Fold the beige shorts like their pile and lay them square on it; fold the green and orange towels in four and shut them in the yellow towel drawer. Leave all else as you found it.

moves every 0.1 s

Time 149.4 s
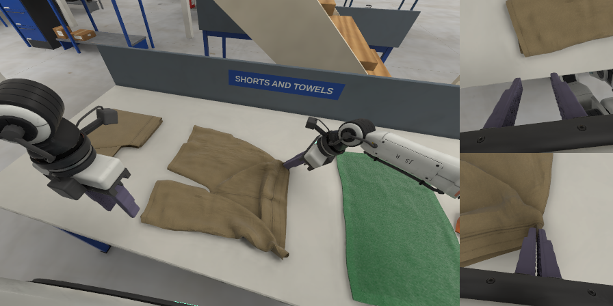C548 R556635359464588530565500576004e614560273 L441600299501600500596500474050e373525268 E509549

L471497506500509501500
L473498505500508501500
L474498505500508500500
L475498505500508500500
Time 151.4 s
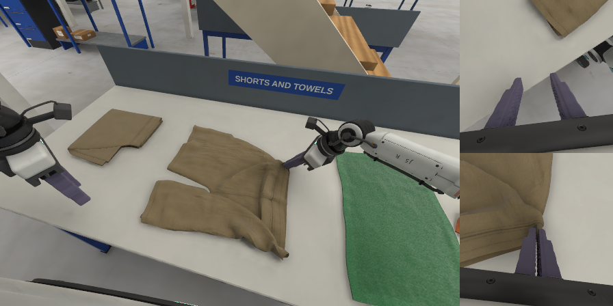C548 R556635359464588530565500576004e614560273 L413601310500600500574500433047e367536250 E509549

L511510515500512500496
L513512515500513500500
L514512517501514500500
L515513518501515499500
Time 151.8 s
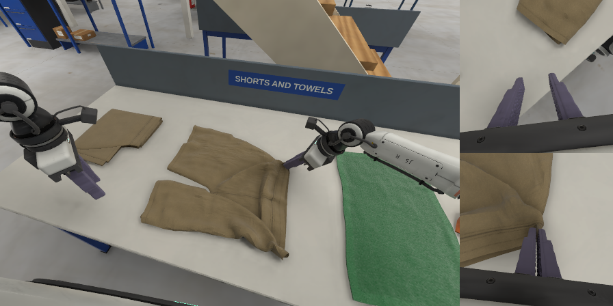C548 R556635359464588530565500576004e614560273 L418606317499600500559500419043e370530260 E509549

L516514519500516499495
L517515519500517500500
R500500500500499500500 L517515519500518500500
L517515518500518499500
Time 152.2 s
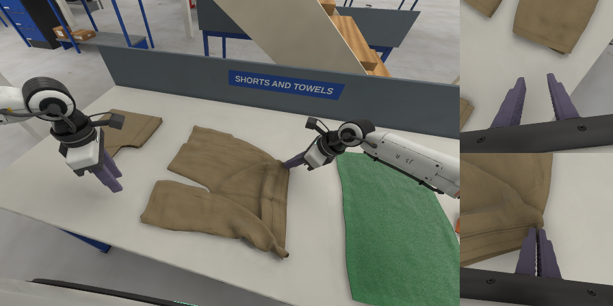C548 R556635359464588530564500577004e614560273 L425612325499600499537499407038e375526273 E509549

R500500500 L518515517499517499500
L517515516497516500500
L517515515496516500497
L516514514495515500500
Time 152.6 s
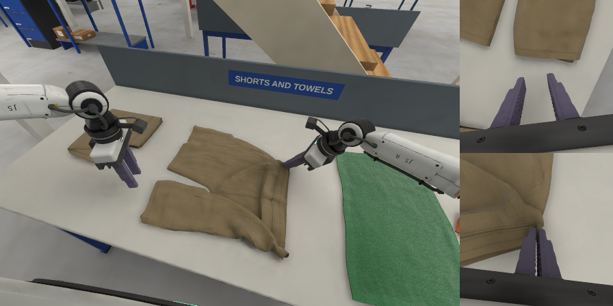C548 R556635359464588530564500577004e614560273 L433619332499600495512495401038e384525286 E509549

L514513512495513500500
L513512511496512500500
L513512510497512499500
L512511508497511500500
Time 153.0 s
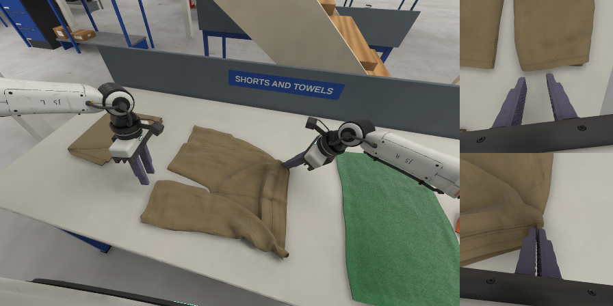C548 R556635359464588530564500577004e614560273 L439625337498599488493488401035e393526296 E509549

L510509507497509500500
L509508507497509500500
L508508507497508500500
L505505504
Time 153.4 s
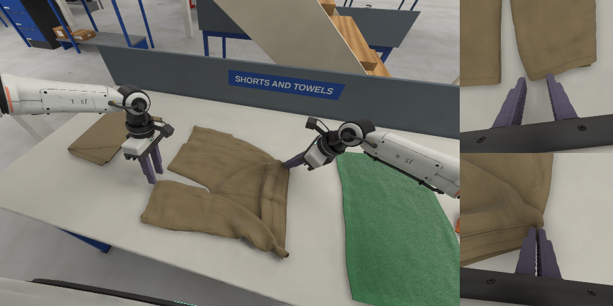C548 R556635359464588530564500577004e614560273 L443629340496599483479483404035e400529302 E509549

L502502501500501500500
hold
hold
L500505499502499500500
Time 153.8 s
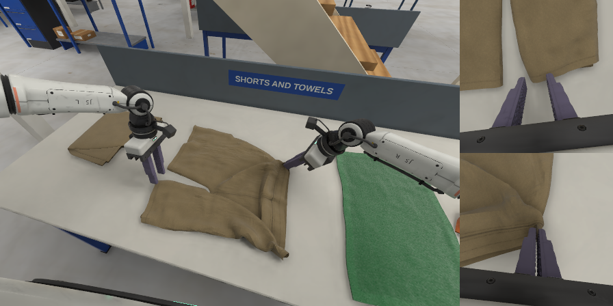C548 R556635359464588530564500577004e614560273 L444629340495598483478483404035e401530302 E509549

L500510497503498499500
L500512496504497499500
L500512497504497499500
L500512497504497500500
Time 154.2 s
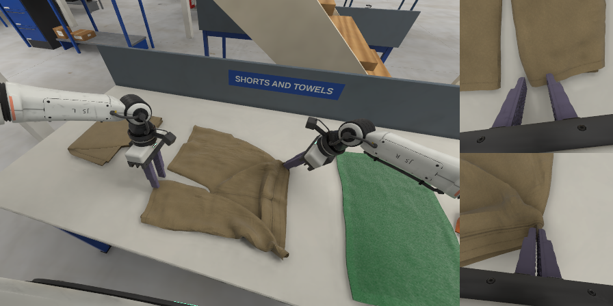C548 R556635359464588530564500577004e614560273 L444634339497599488482488402035e399531301 E509549

L501512497503497500500
L501507498502498499500
hold
hold
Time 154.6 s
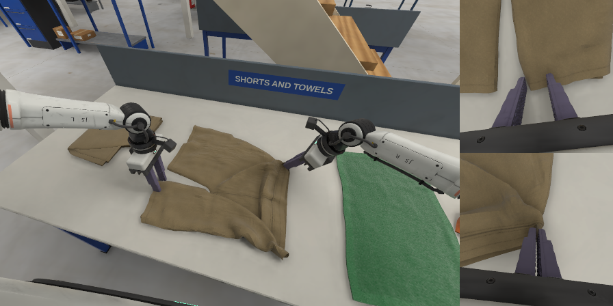C548 R556635359464588530564500577004e614560273 L444637338498600492485491402035e398532300 E509549

hold
L500500500
L500501500
L500502500
L500503500
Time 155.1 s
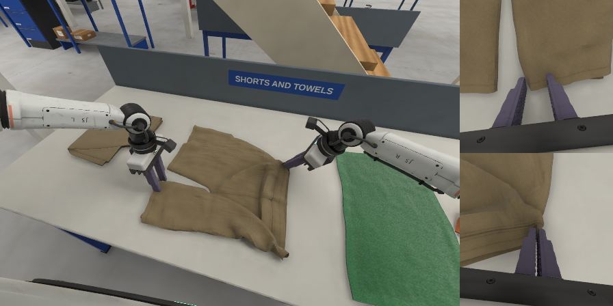C548 R556635359464588530564500577004e614560273 L444637338498600492485491402035e398532300 E509549

L500503500
L500503499
hold
L500502499
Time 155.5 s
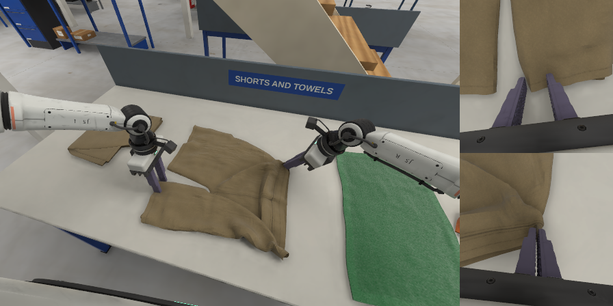C548 R556635359464588530564500577004e614560273 L444638338498600492485491402035e398533300 E509549

L499502500500500500493
L499503500
L500502500500500500493
L500502500
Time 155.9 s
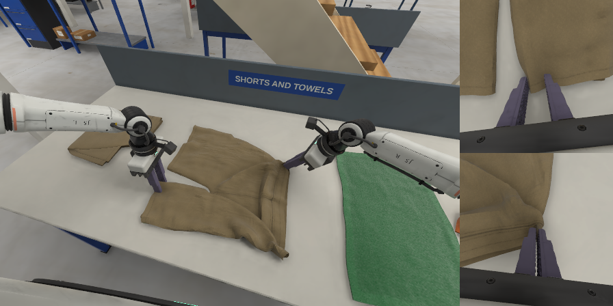C548 R556635359464588530564500577004e614560273 L444639338498600492485491402028e398533300 E509549

hold
L500502500
L500502500500500500492
L500502499
L500502498500500500490
L499501497
L499501497500500500491
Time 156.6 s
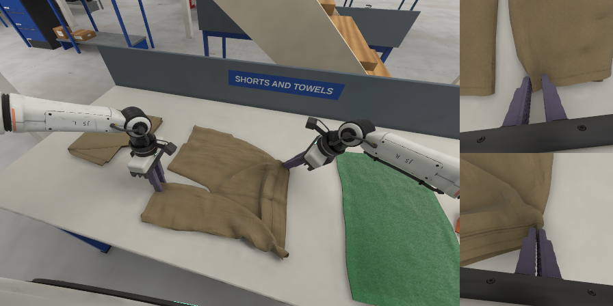C548 R556635359464588530564500577004e614560273 L444639338498600492484491402019e398533300 E509549

L499502498
L499502498500500500495
L499502497500500500495
L498502497
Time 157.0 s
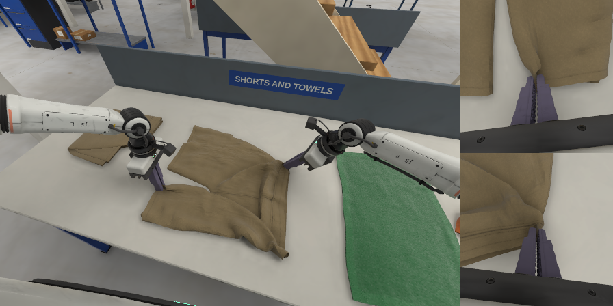C548 R556635359464588530564500577004e614560273 L444639337498600492485492402005e397533299 E509549

L498502497
L499502497
hold
hold
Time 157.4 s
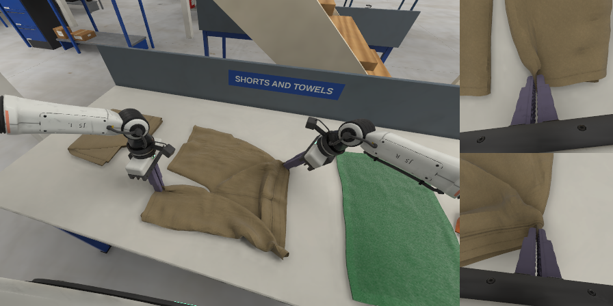C548 R556635359464588530564500577004e614560273 L443639336498600492485492402005e396533299 E509549

hold
L499503499
hold
L499502499499500501490
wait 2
L500503499500500500500
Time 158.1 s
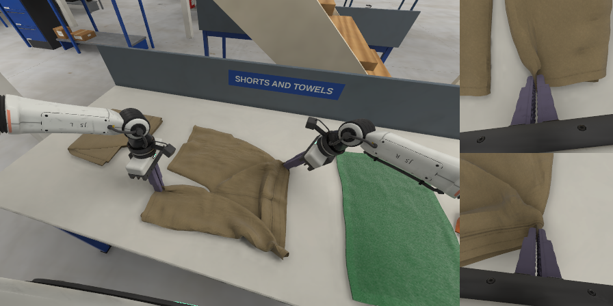C548 R556635359464588530564500577004e614560273 L443639336498600491485491402005e397533299 E509549

hold
hold
hold
L498494498
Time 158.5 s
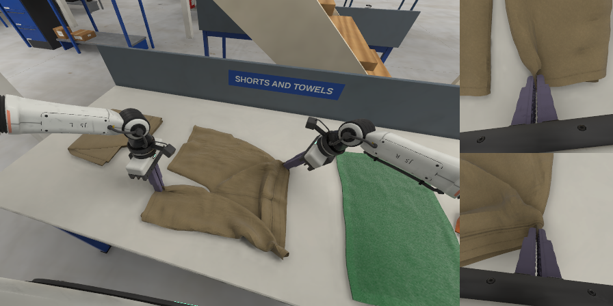C548 R556635359464588530564500577004e614560273 L443639336498600492485491402004e397533299 E509549

L497486496
L497481497
L498480497
L498480497
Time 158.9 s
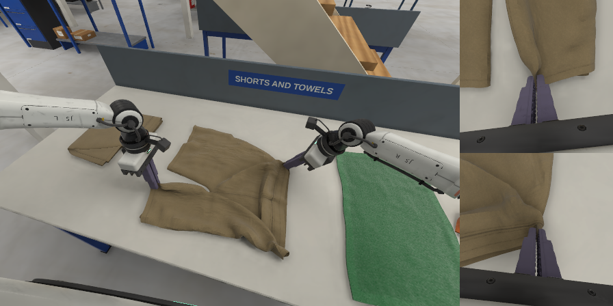C548 R556635359464588530564500577004e614560273 L442631334498600492485492402004e393530296 E509549

L498481498
L499488498
hold
hold
hold
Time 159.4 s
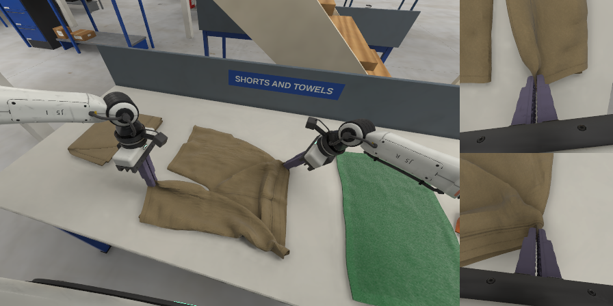C548 R556635359464588530564500577004e614560273 L442627334498600491485491402004e392528295 E509549

hold
hold
L498494497500500499500
L497488494500500497500
L497486492499500496500
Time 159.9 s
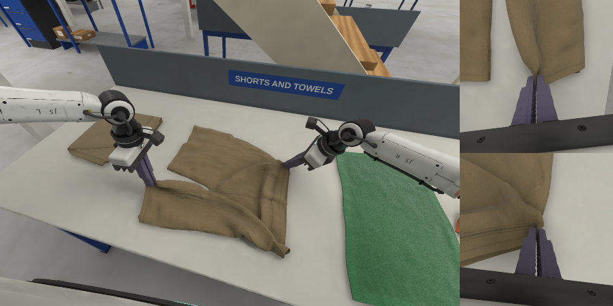C548 R556635359464588530564500577004e614560273 L441625332500600492484492402004e389527292 E509549

L496486491499499496500
L496486491499499496500
L496487490499500496500
L495488488499500496500
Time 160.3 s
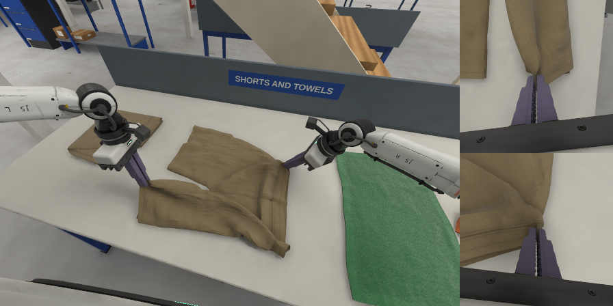C548 R556635359464588530564500577004e614560273 L439619328506599491485492402004e384527286 E509549

L495488486499500496500
L494490485499499495500
L494492483499499494500
L493493480499500494500
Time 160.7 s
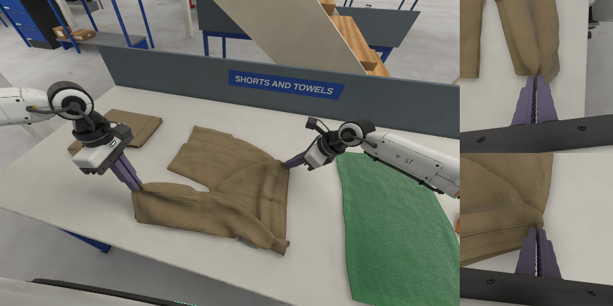C548 R556635359464588530564500577004e614560273 L437614322514599490485492401004e377528276 E509549

L492493478500500493500
L491494476500500493500
L491495474500499492500
L491497474500499492500
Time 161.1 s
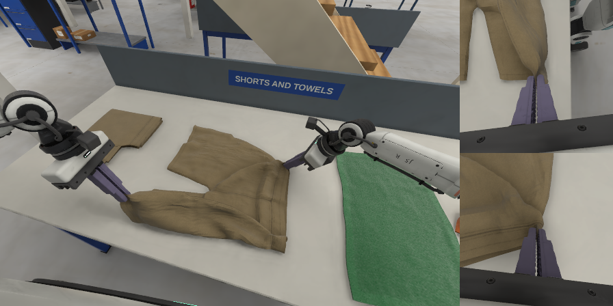C548 R556635359464588530564500577004e614560273 L433612311524597491485494401004e370533260 E509549

L491499474500500492500
L491503474501500492500
L491507475502500491500e497519455
L491512475502500491500
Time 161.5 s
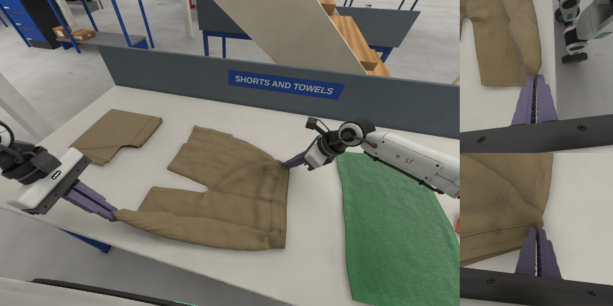C548 R556635359464588530564500577004e614560273 L429613300536593493485499401004e367539241 E509549

L493515476502500491500
L493516477502500492500
L493516480502500492500
L492517483502501494500
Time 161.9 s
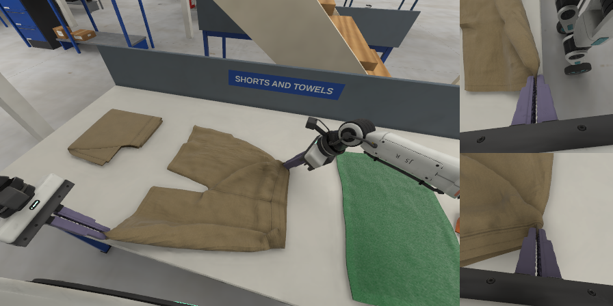C548 R556635359464588530564500577004e614560273 L426619290548587496485504401004e368545224 E509549

L493516486503501495500e506508476
L494516488503500496500
L494516489504500496500
L494517490504500497500
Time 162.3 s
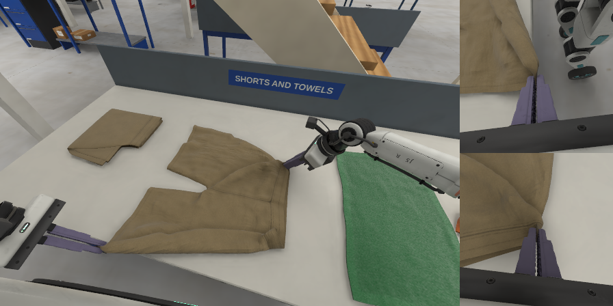C548 R556635359464588530564500577004e614560273 L424626285554584500484510402004e371547214 E509549

L495517491503500497500
L495516492503501498500e505506490
L496515494503501498500e505508490
L496515494503500498500
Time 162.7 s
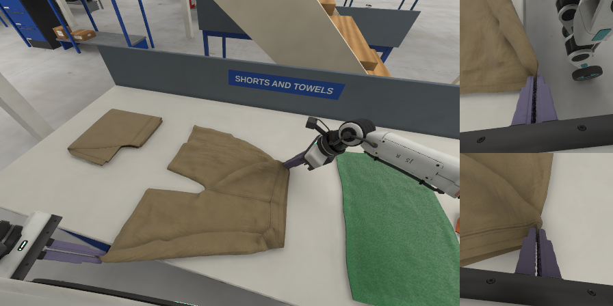C548 R556635359464588530564500577004e614560273 L422634281558582504484516403004e373550210 E509549

L497515495502500497500
L497515496502500498500
L497514497502500498500
L498508498
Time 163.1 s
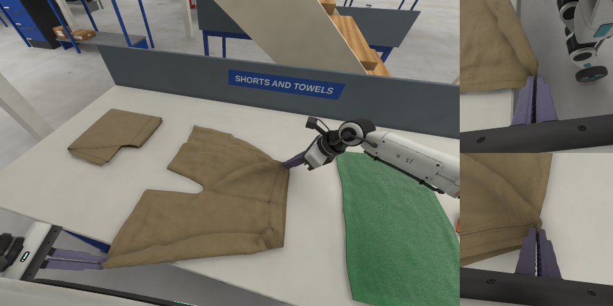C548 R556635359464588530564500577004e614560273 L421640279561579507485520403004e374552208 E509549

hold
hold
hold
hold
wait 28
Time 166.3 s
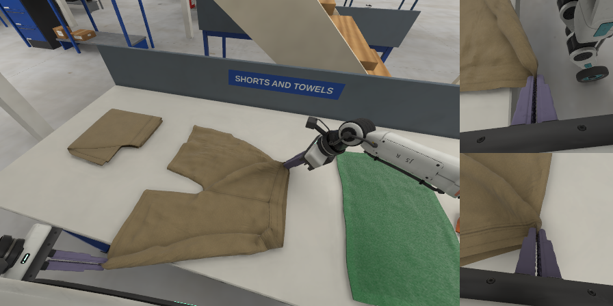C548 R556635359464588530564500577004e614560273 L421640279561579507485520403004e375552208 E509549

L499500495501500500519
L498500490501500500540
L497500489500500500540
L496499489500500500540
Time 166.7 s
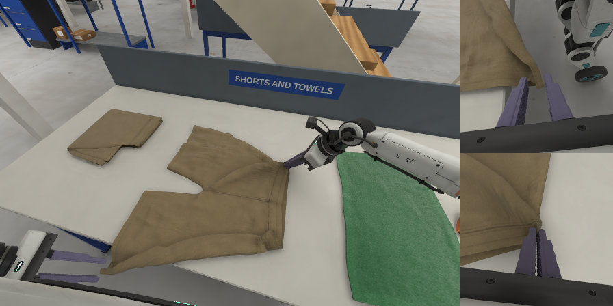C548 R556635359464588530564500577004e614560273 L420640275561579508485521403040e376551205 E509549

L494494493500500500531e505499490
L492486496
L492476498
L492470498
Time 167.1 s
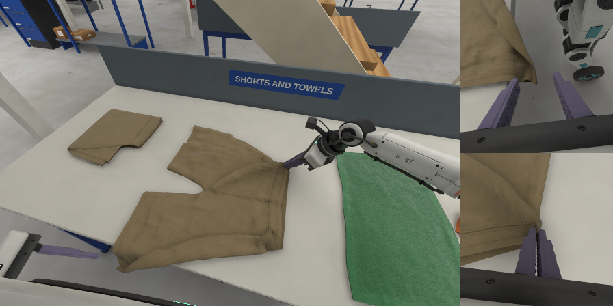C548 R556635359464588530564500577004e614560273 L416633273561579508485521403060e378549200 E509549

L492468499e504493491
L493471499
L496483499
hold
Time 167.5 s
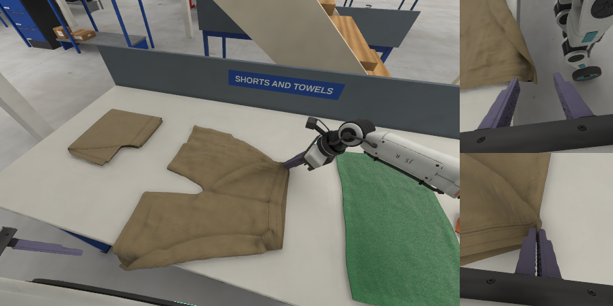C548 R556635359464588530564500577004e614560273 L414623273561579508485521403060e379546197 E509549

hold
L500500501
hold
hold
L505498507499497502504
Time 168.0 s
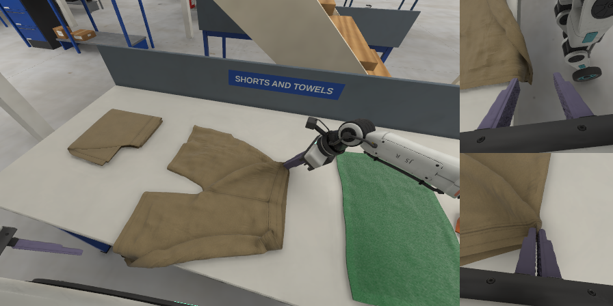C548 R556635359464588530564500577004e614560273 L414623273561579508486520403060e379546197 E509549

L510495513497494503509
L511494515497493504500
L511495516497492505506
L512495516497492505500
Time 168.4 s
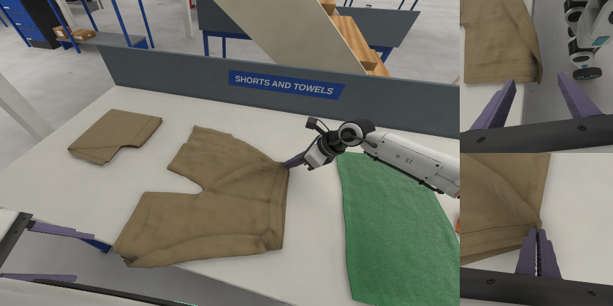C548 R556635359464588530564500577004e614560273 L419621280554583510495515401073e377544201 E509549

L513495516497491505505e494499513
L514495517496491505500
L515495518496490505505
L515496518496490505500
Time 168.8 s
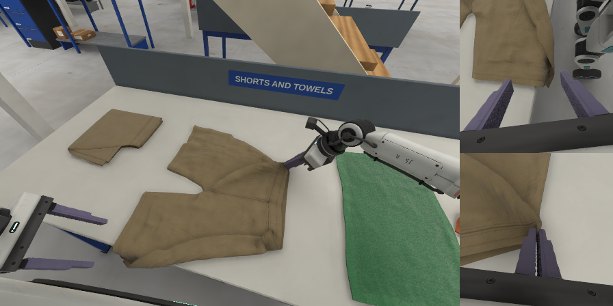C548 R556635359464588530564500577004e614560273 L425619288546588512508509401083e373542208 E509549

L516496518496489506507
L517496518496489507500
L519496519496488507507
L520497519495487507500
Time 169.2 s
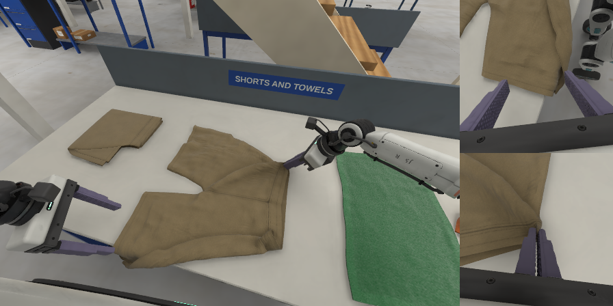C548 R556635359464588530564500577004e614560273 L433617296534593513524504403097e368540224 E509549

L521497518495486507507
L522497518495486507500
L523498517494486508508
L524499516494485508500
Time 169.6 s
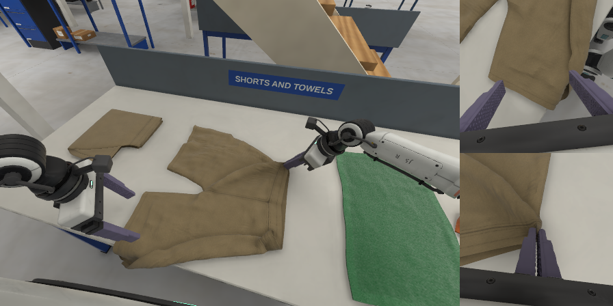C548 R556635359464588530564500577004e614560273 L442616303520597510543500410112e368536251 E509549

L526499514494485508508
L527499512494484508500
L528499510494484509508e534486563
L528499507494485509500e539486557
